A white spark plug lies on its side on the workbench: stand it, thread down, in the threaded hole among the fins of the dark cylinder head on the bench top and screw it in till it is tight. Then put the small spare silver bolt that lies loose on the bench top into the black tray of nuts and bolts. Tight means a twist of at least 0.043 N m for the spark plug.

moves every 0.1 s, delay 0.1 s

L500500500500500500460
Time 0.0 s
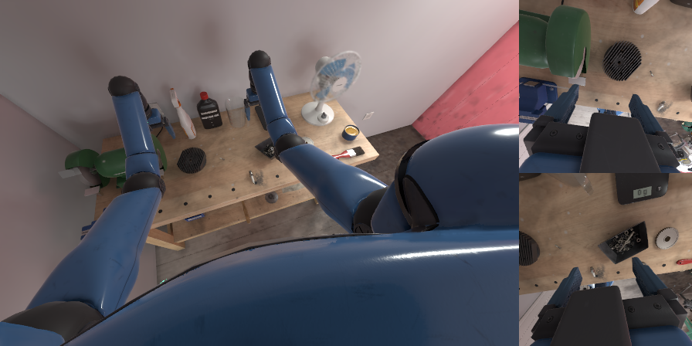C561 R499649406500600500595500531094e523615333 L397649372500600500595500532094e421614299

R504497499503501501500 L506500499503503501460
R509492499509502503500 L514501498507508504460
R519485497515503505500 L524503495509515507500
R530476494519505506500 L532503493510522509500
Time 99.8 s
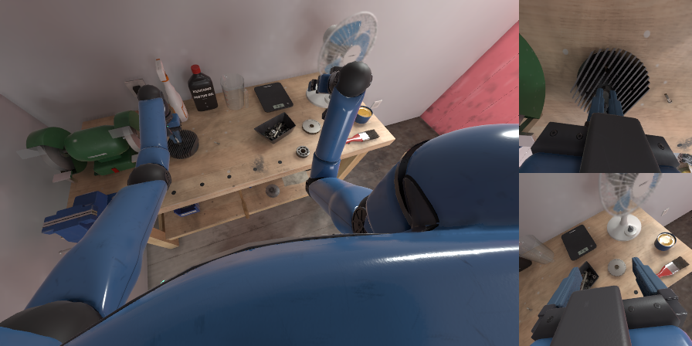C561 R556604395506564576600500492094e550637314 L406662384500600500599500512011e425609306

L500501500500553500500
L500502500500546500500
L500503500500537500500
L500503500500527500500
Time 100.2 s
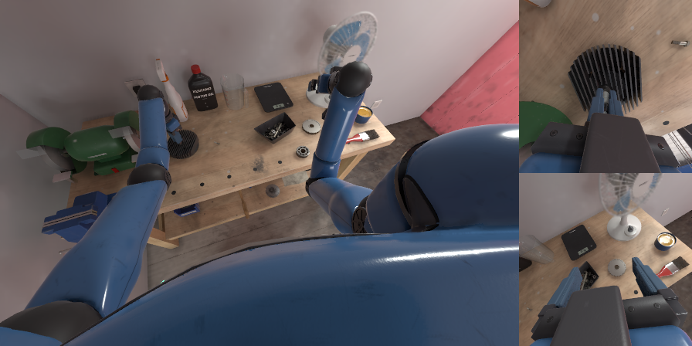C561 R556604395506564576600500492094e550637314 L406662384500600500580500440011e425609306

L500503500499518500500
L500503500499510500500
hold
hold
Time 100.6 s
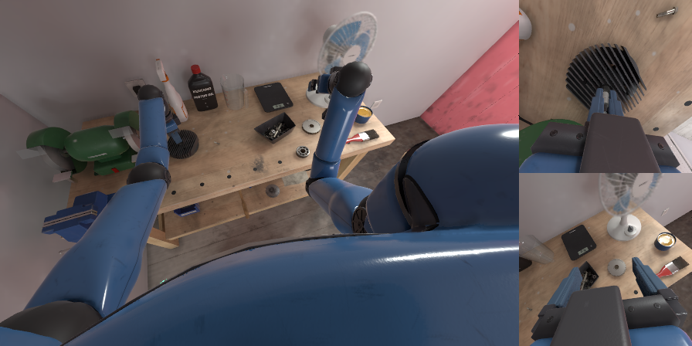C561 R556604395506564576600500492094e550637314 L406662384500600500559500419011e425608306

L500502499500500500500
hold
hold
hold
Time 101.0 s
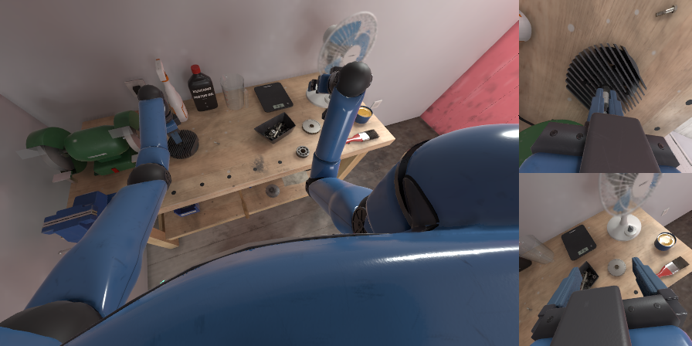C561 R556604395506564576600500492094e550637314 L406662384500600500558500419011e425609306

L500500500500500500500
hold
hold
hold
L500500500500500500523
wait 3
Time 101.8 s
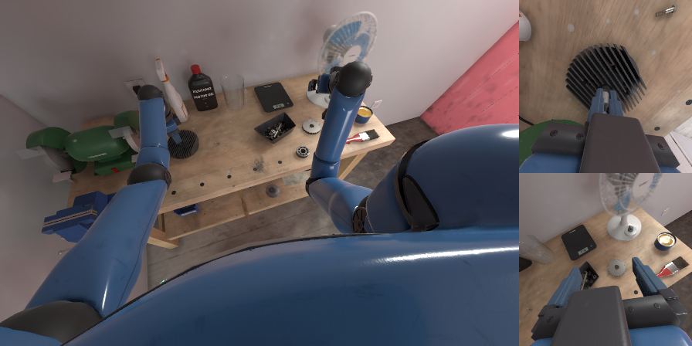C561 R556604395506564576600500492094e550637314 L406662384500600500558500419012e425609306

hold
hold
L500498499
L501490499
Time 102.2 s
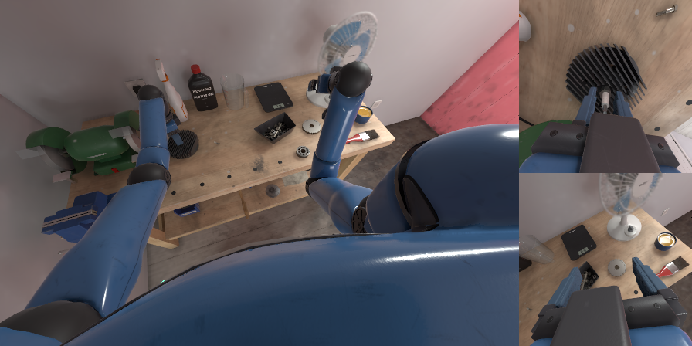C561 R556604394506564576600500492094e550637314 L406662383500600500558500419034e425609306

L502479500500501501508
L509468501500508507500
L518464502499517516500
L527476503499523522500
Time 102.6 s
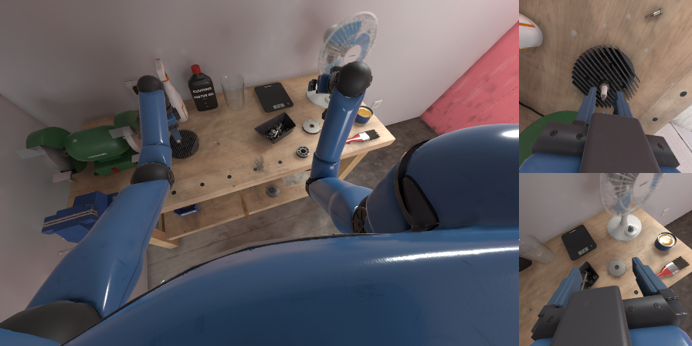C561 R556604394506564576600500492094e550637314 L409652384492600500551504414040e427609306

L533494504499525524500
L534506504499526525500
L532510505499527525500
L530511506498526525500
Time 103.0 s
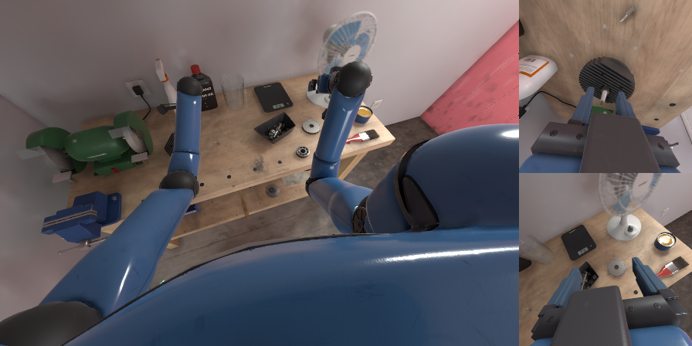C561 R556604395506564576600500492094e549637314 L422650386459591509511515402042e442615304

L530511506498525525500
L530511505499524523500
L530511505499521521500
L528511505500517518500
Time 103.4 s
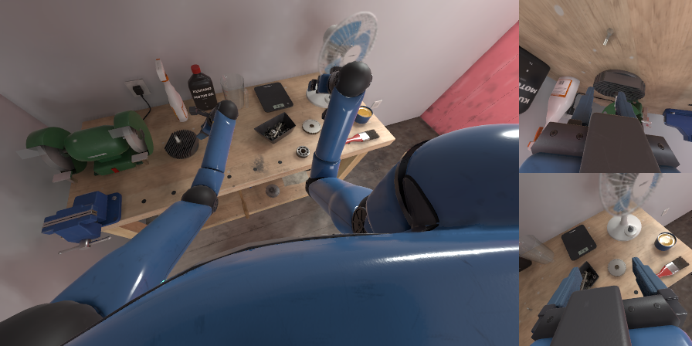C561 R556604394506564576600500492094e550637314 L436655388436572527470509405042e456623296

L525511504500514514500
L518508503500509509500
L511505502500505505500
L506503501500503502500
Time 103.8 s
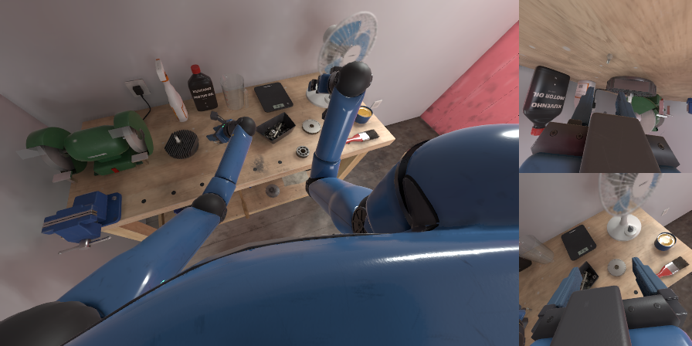C561 R556604395506564576600500492094e550637314 L445659390429559539453501412042e462626291

L504502500500501501500
L502501500500500501500
hold
hold
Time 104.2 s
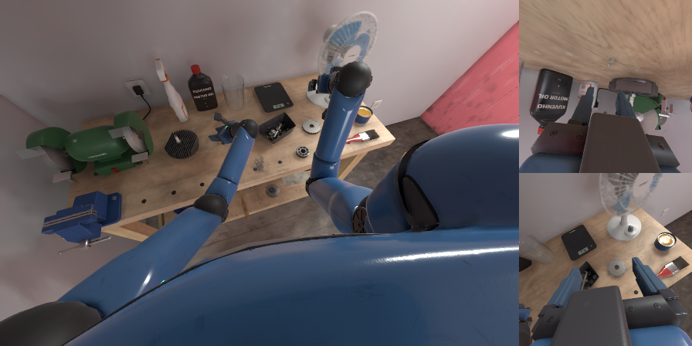C561 R556604395506564576600500492094e550637314 L447659390428557540451500413042e463626291

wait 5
L500500499
hold
hold
L498511501500500500480
L496522502500499500500
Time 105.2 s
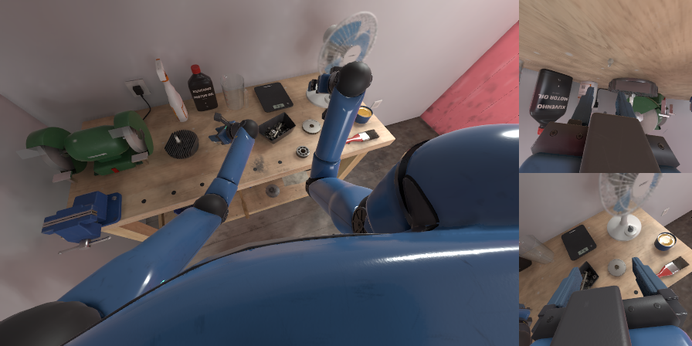C561 R556604394506564576600500492094e550637314 L447660390429557540451500413042e463626291

L495525502
L495523502501499500500
L497518501
L498512501500499499500
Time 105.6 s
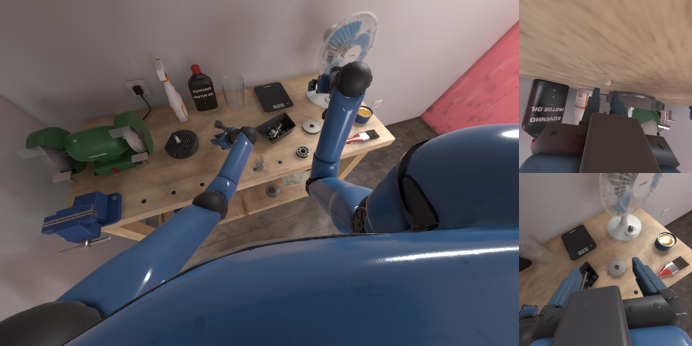C561 R556604394506564576600500492094e550637314 L445671391428557539452500412022e463625292

L499506500
L500502500
hold
L500500500500500500478
hold
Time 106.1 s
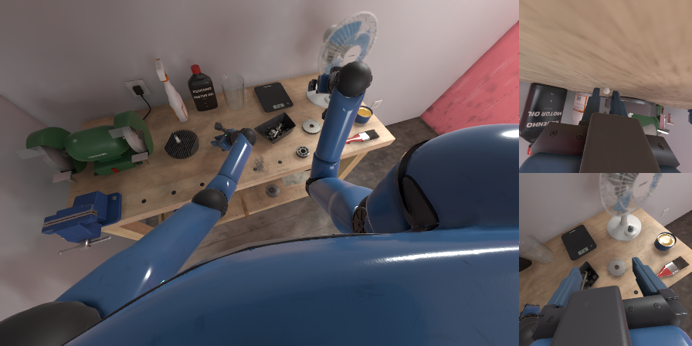C561 R556604394506564576600500492094e550637314 L444673391428558538453500412022e463623294

hold
hold
hold
hold
L500500500
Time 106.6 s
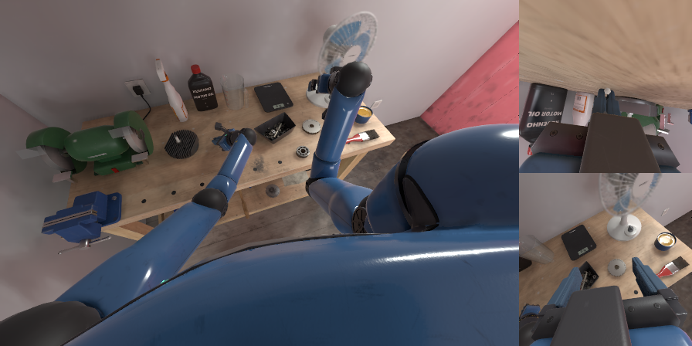C561 R556604395506564576600500492094e550637314 L444673391428558538453500412005e463623294

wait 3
L502487500
L506474501500502500500
L519467504498507499500
L532466506496512497500
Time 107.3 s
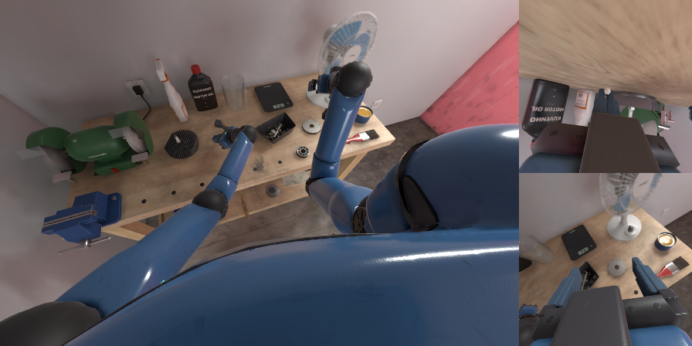C561 R556604394506564576600500492094e550637314 L446668391428558539452500412004e463624292

L545472509495518496500
L555481511495522496500
L559489512496525496500
L561493512497527496500
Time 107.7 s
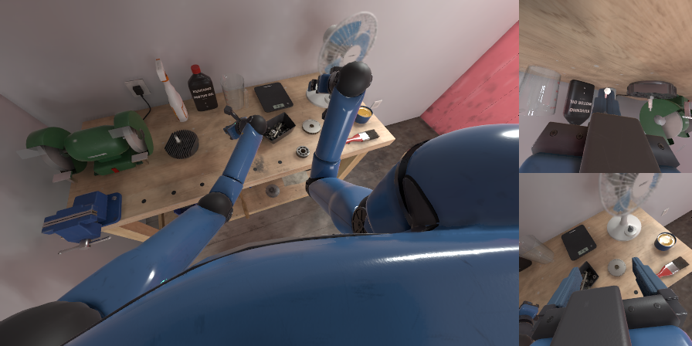C561 R556604395506564576600500492094e550637314 L464656395443564551431497427004e468624291

L561496511498527497500
L559497511499526498500
L554498510500522498500
L549499508500517498500
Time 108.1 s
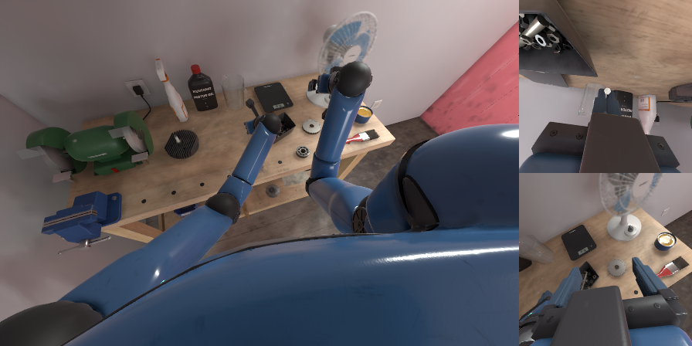C561 R556604394506564576600500492094e550637314 L491654400469568566408498460004e473623290

L539501506500512499500
L531502505501508499500
L520504503
L513504502
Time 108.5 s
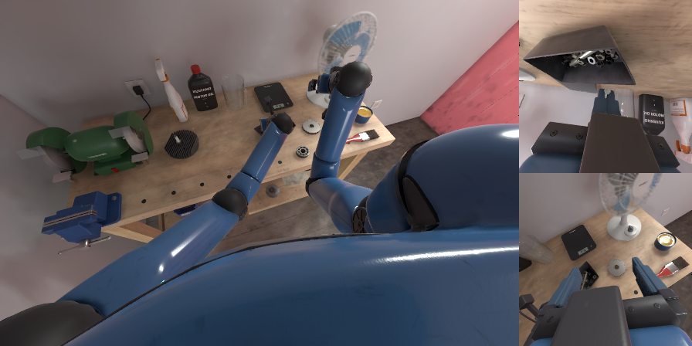C561 R556604395506564576600500492094e550637314 L509654403484568571402500478004e478618292

L506503501
hold
hold
hold
hold
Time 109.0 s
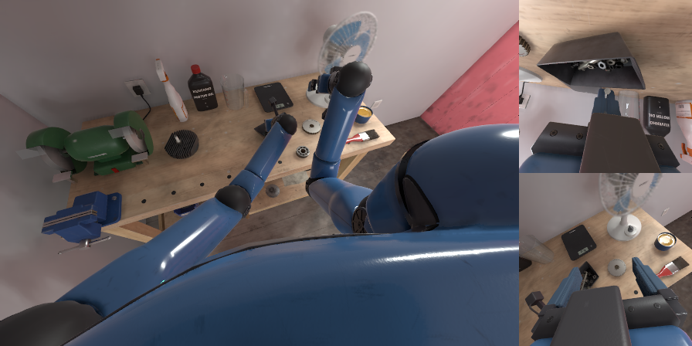C561 R556604394506564576600500492094e550637314 L512655403485568572402500479004e480616293

L500513500
L500524500
L500524499
L500517499500500500511
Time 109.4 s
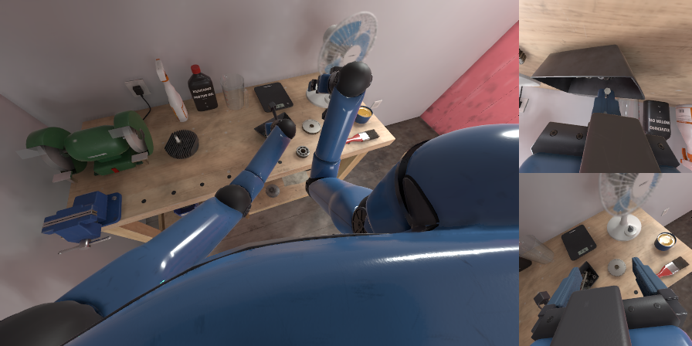C561 R556604395506564576600500492094e550637314 L512662403484568571402500479004e480616293

L500509499
hold
hold
hold
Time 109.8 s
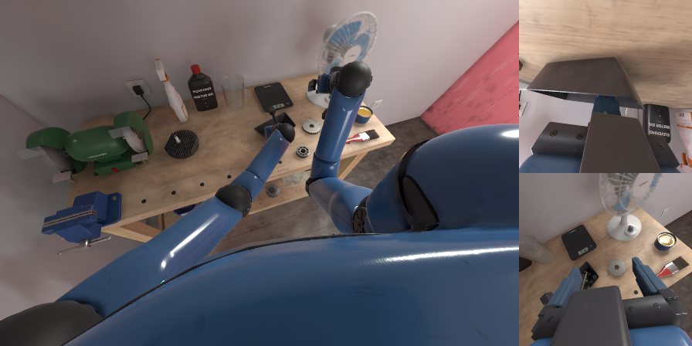C561 R556604394506564576600500492094e550637314 L512665403485568571402500479011e481615293

hold
hold
hold
L500485499
L500470497500500500540
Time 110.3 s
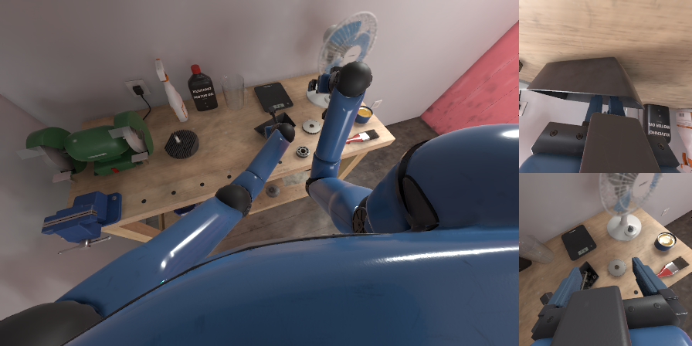C561 R556604395506564576600500492094e550637314 L512665403484568571402500479015e481615293

L502458492500500500540
L503453486500500500540
L504455481500500500536
L505463479
